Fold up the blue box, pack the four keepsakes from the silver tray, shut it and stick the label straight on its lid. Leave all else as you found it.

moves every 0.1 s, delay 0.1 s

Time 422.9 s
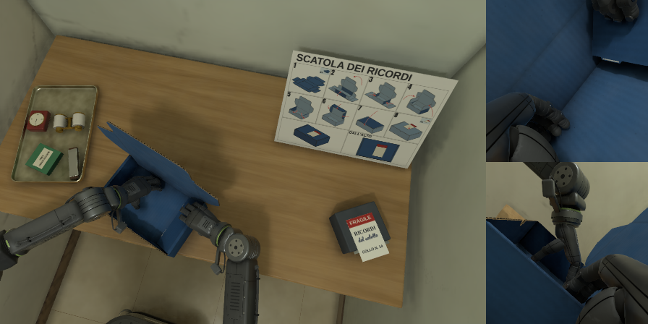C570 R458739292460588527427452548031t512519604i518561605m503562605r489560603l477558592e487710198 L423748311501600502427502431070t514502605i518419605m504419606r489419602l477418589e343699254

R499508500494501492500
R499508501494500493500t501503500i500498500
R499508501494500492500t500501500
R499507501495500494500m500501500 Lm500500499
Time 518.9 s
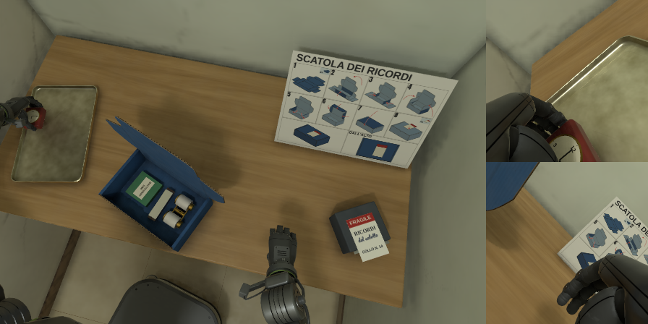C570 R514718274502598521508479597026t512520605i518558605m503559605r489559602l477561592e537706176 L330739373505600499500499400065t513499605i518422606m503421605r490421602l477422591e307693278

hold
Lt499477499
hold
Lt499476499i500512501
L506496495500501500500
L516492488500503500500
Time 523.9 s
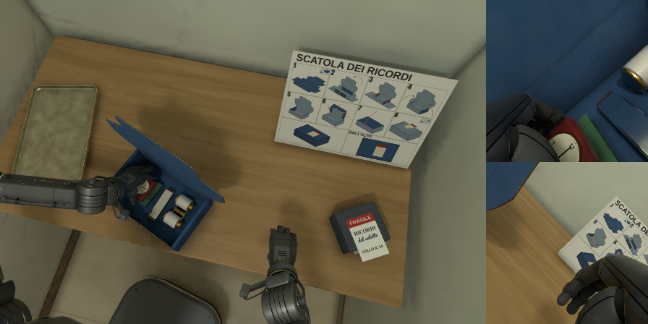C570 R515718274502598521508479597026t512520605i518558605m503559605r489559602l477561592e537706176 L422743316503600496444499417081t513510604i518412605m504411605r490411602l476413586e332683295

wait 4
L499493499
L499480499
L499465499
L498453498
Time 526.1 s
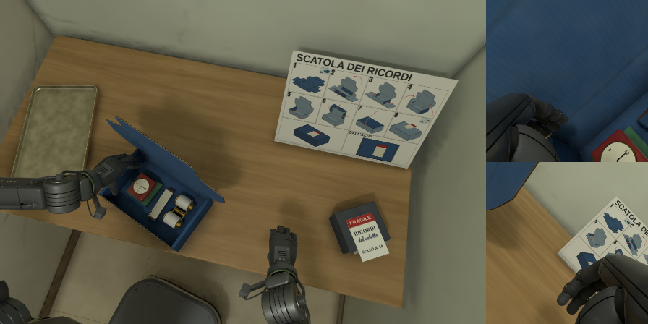C570 R515718274502598521508479597026t512520605i518558605m503559605r489559602l477561592e537706176 L415722317504600508444509418081t512509604i518412605m504411605r490411602l476413586e324677289

hold
Rt500498500i500503500m500501500
Rt500487502i500517500m500509501r500504500l500501500
Rt498468497i500534495m500524499r500513501l499510500
Rt500459490i499540489m500539493r500531497l498524495
Rt501462483i499532486m500541486r500539491l497534487
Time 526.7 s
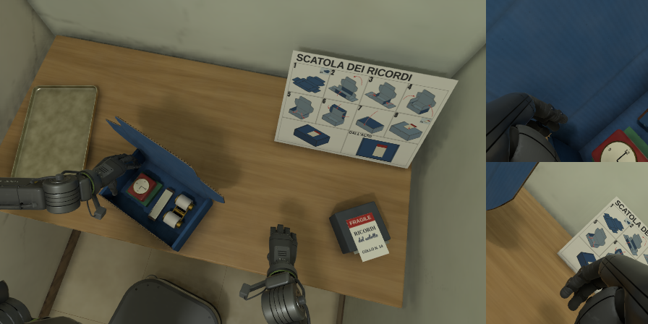C570 R515718274502598521508479597053t512507606i518575605m503568606r489564603l477563592e537706176 L415722317504600508444509418081t512509604i518412605m504411605r490411602l476413586e324677289

Rt500477486i500520488r500536486l498533480
Rt501489491m500514491
Rm500505496r500511492l500509490
Rl500504495
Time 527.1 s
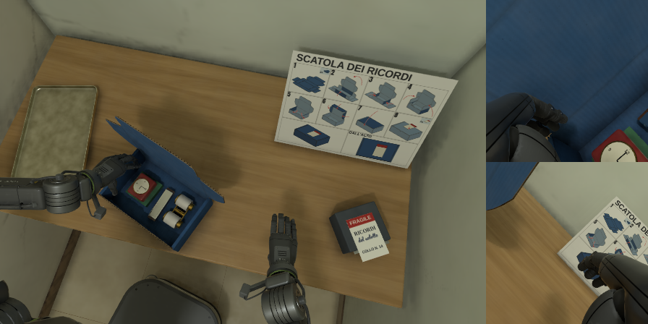C570 R515718274502598521508479597081t512471591i518609591m503608593r489606591l474602574e537706176 L415722317504600508444509418081t512509604i518412605m504411605r490411602l476413586e324677289

B496503498
B487510491
B476518483
B471522480
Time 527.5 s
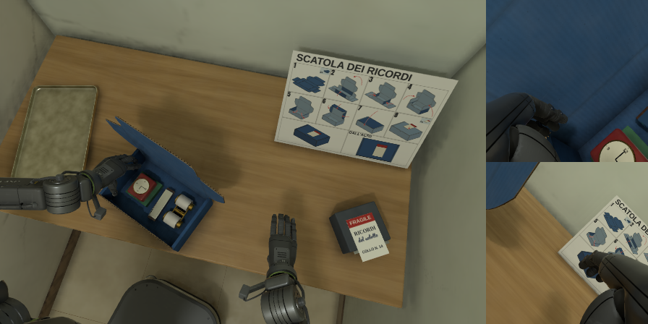C570 R514719272501598520510480597081t513469589i518610590m503610591r489611587l474605569e534706173 L415722317503600507443508418081t512509604i518412605m504411605r490411602l476413586e322677288

B474519483
B485511490
hold
hold
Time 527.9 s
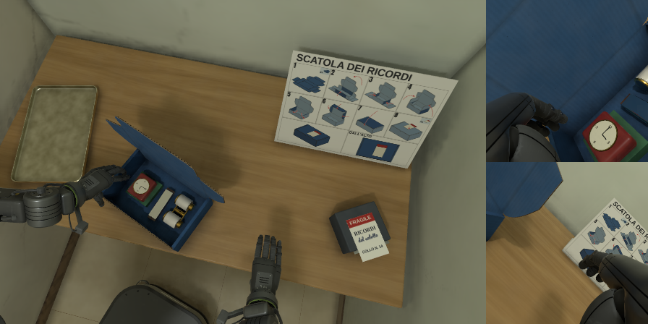C570 R505717260504598521514479597081t513469589i518610590m503610591r489611587l474606569e522706161 L407721309505600508439509421081t512509604i518412605m504411605r490411602l476413586e316677286

L502500500500500500500
hold
hold
hold
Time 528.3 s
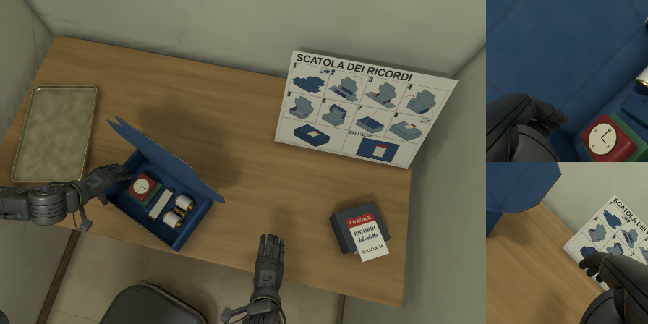C570 R506718261503598520514479597081t513469589i518610590m503610591r489611587l474606569e523706161 L409722310504600507439509421081t512509604i518412605m504411605r490411602l476413586e316677286

hold
hold
hold
hold
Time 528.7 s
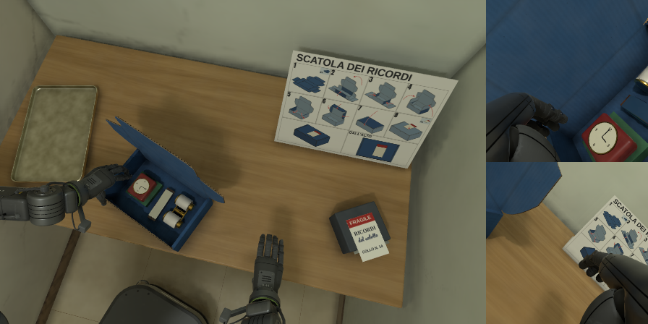C570 R506718261503598520514479597081t513469589i518610590m503610591r489611587l474606569e523706161 L409722310505600507439509421081t512509604i518412605m504411605r490411602l476413586e316677286

R479499507500496500500t500504504i500496504m500496504r500496504l501496505 L488496510495502494500t500496501i500504501m500504500r500504500l500503502
R459499515500492500500t500509508i500490508m500490508r500490508l502492509 L476492520490505489500t500495501i500505501m500505500r500505500
R442498521500489500500t500511509i500489509m500488509r500489509l502490510e502508545 L466489529486507484500i500505501m500505500l500504502
R438497523500488500500t500509506i500488508m500487508r500488508l502490509e502500545 L463488531486507482500t500496500i500504500m500505500r500504500l500504502
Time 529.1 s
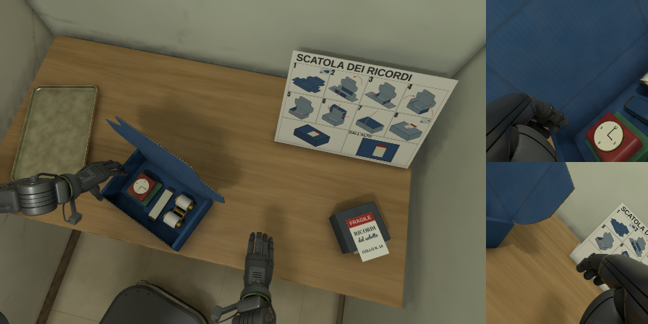C570 R498718264502598520509479597081t513474594i518604595m503604596r489604593l475600576e523708166 L405720314512599500437508423077t513505605i518416606m504415605r490415602l476415587e311681284

R438498522500488500500t500506503i500487507m500488507r500489507l501490508e500487545 L465488532486506482500t500491501i500503500m500502500r500504500
R439499521500488500500t500504502i500487506m500488505r500488505l500489508e498485546 L469488533486505482500t500499500i500500499m500502500r500501500l500499500
R440499521501488500500t500505502i500489504m500489503r500489503l500491506e495481546 L474490536485504482500t500492501i500503500m500503500r500501500l500501500
R440499521501488500500t500506503i500491502m500489501r500490501l500491505e490486551 L481492540485503482500t501481500i499510501m500507500
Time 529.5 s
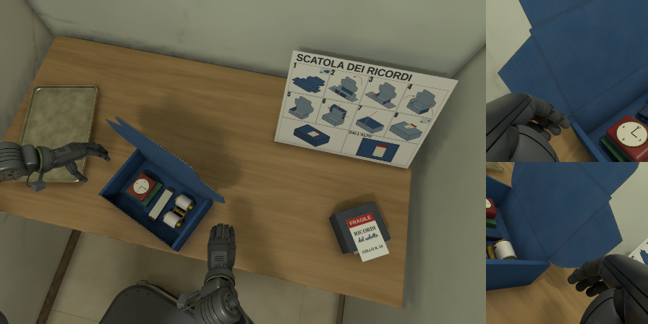C570 R477718271499598520495480598081t513483600i518588604m503589605r489590601l476587586e523706182 L394716324532593482433508426068t513500605i518419605m504419605r490418602l476417589e301689277

R440498522501488500500t500507504i500491501m500488500r500489501l501491504e488483550 L493495546485500483500t500502499i500499500m499500500
R439498522500488501500t500508503i500488500m500488500r500487500l501490504e485486552 L505498550484498484500m500498500l500498499
R440498522500488501500t500510502i500487500m500488500r500487500l500490502 L517501555483495485500i500494499
R440499521500488501500t500510501i500488500m500488500r500488500l500489501 L524503557483493486500
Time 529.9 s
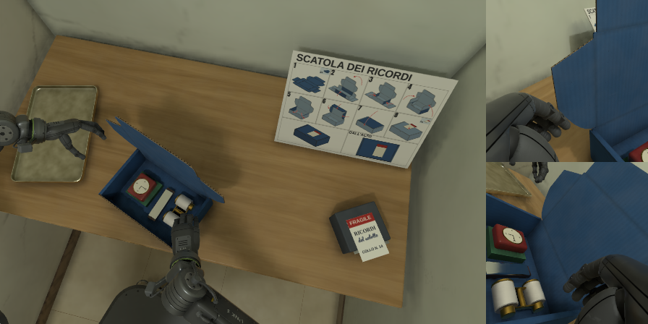C570 R455717279497598520481480596071t513491604i518575605m503574605r489575602l477576591e519700199 L392714340550579464434507425066t513498605i518420606m503420605r490418602l477421590e305690281

R440499521501488500500t500511501i500488500m500488500r500488500l500489500 L529504558483492487500
R440498522501488501500t500513500i500490500m500493500r500490500l500491500 L532504555485493488500t500501500e569520534
R441499523501489501500t500513500i500495500m500495500r500495500l500496500 L537503544489494490500e570521529
R443500524501490501500t500512500i500497500m500497500r500497500l500497500 L540504529492496494500e564520519
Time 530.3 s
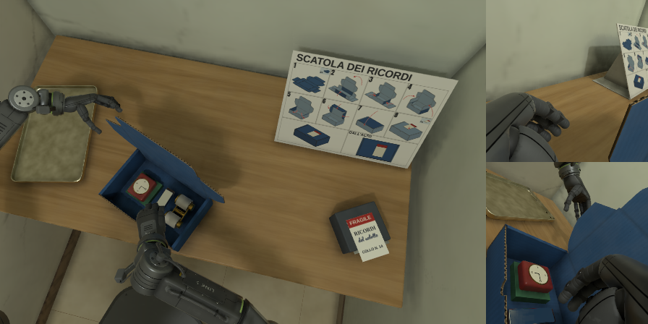C570 R434717287494598519468480592043t513506605i518561605m503562605r489561602l477563592e509698217 L401715361564562455441502419070t513502604i517419605m504420605r490419602l477420590e324692293

R447502527501491501500t500512500 L539503506496497497500e536514511
R453504532501493501500t500508499i500494499m500497499 L534501488
R459506536t500501500i500499500m500499500 L522499483
R464509539501498500500t500501500 L511498489
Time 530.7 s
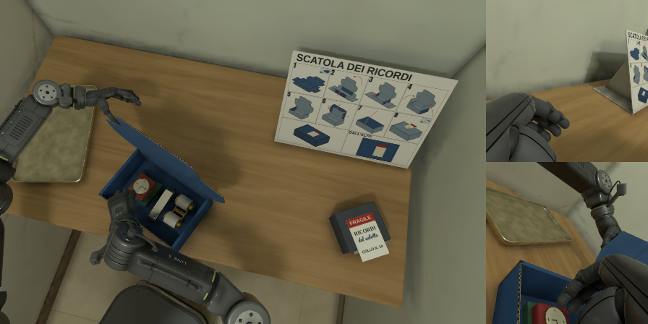C570 R416719297492598518458480589027t513518604i518557605m504558605r489559602l477561592e496698232 L414716363568557454444500417070t513502604i517419605m504420605r490419602l477420590e338698298

R469511541t501513498i500496499m500497500
R474513540t500502500i500501500m500501500
R480514532m500501500
R487517521t499495501e480507510
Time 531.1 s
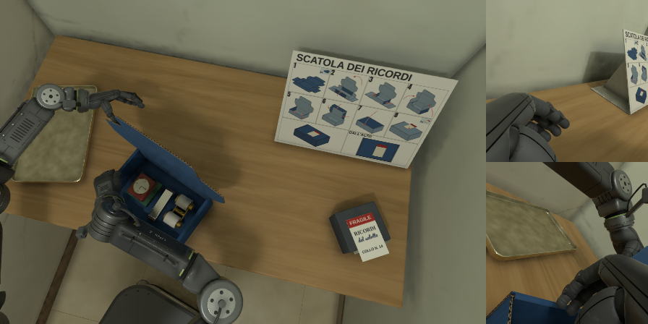C570 R405723311492598518457481588021t513524604i518556605m504558605r489559602l477561592e482699241 L415716362568557454444500417070t513502604i517419605m504420605r490419602l477420590e337698298

R494518511
R499518504
R501516501
R501514499
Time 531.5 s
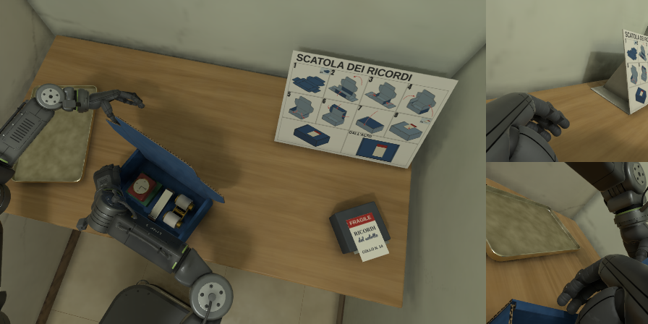C570 R402729315492598518457480588026t513520604i518558605m503559605r489559602l477561592e477702243 L415716362568557454444500417070t513502604i517419605m504420605r490419602l477420590e337698298

R500509499
hold
hold
Rm500499502
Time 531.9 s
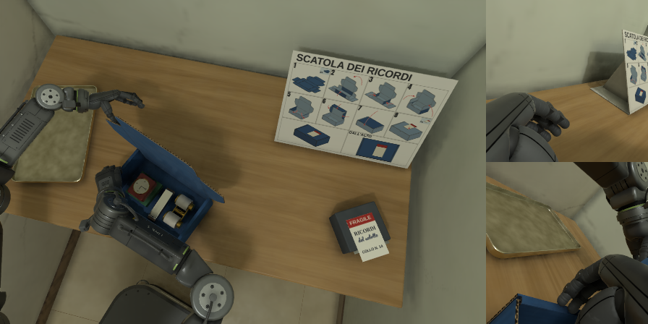C570 R402731315491598520458478588027t513520604i518558605m503559604r489559602l477561592e478704243 L415715362568557454444500417070t513502604i517419605m504420605r490419602l477420590e337698298

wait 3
Rm500500503 L501499498
hold
L501499499
hold
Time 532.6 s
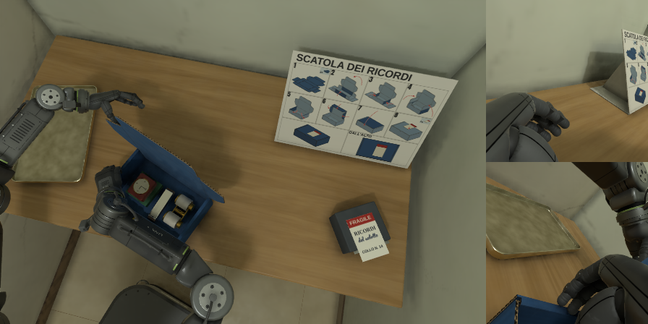C570 R402730315491598520458478588026t513520604i518558605m503559605r489559602l477561592e478704243 L415715362568557454444500417070t513502604i517419605m504420605r490419602l477420590e337698298

Rm501500502
R501506499
Rm501501502
L498498496503500498500
L494495490507501495500
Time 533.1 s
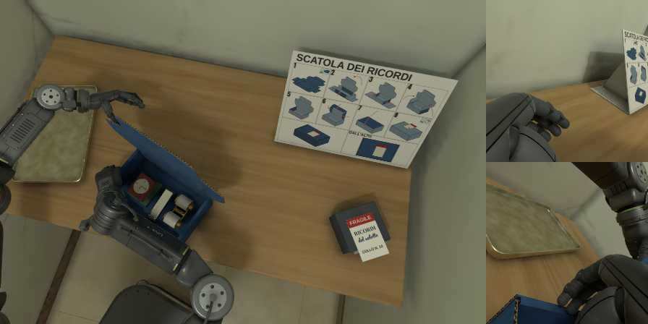C570 R402730315491598520458478588026t513520604i518558605m504559605r489559602l477561592e478704243 L416715362568557454444500417070t513502604i517419605m504420605r490419602l477420590e337698298

L490493484511501492500
L486492480512501491500
L486494478510500493500
L488496477507500495500e469503487
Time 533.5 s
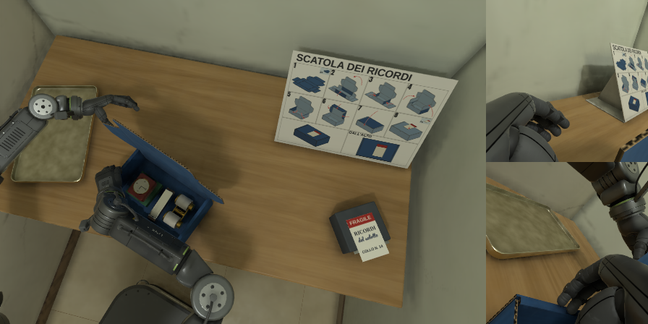C570 R402730315491598520458478588027t513520604i518558605m504559605r489559602l477561592e478704243 L412713357572557461444515419069t512501605i517419605m504420605r490419602l477420590e328701295

L492498478e476499489
Rm500501503 L496499479t501504500
L500499480497501501500t503505500
L505497482495501503500t503507500
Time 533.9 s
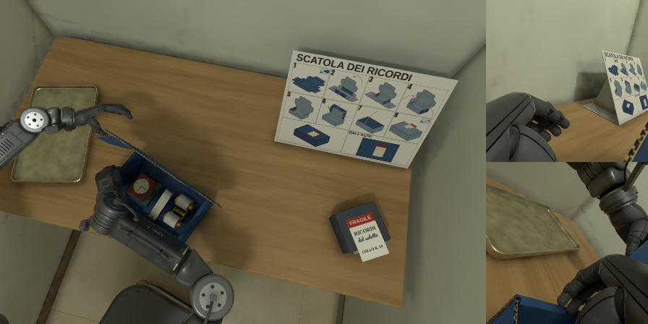C570 R402730315491598520458478588026t513520604i518558605m503559605r489559602l477561592e478703243 L410713350574556464445521419066t510498605i517419605m504420605r490419602l477420590e318701291

L508495484493500505500t504507499
Rm500502502 L511493486493500506500t505507499
L511494489494500505500t506506499
L508496493t507505499
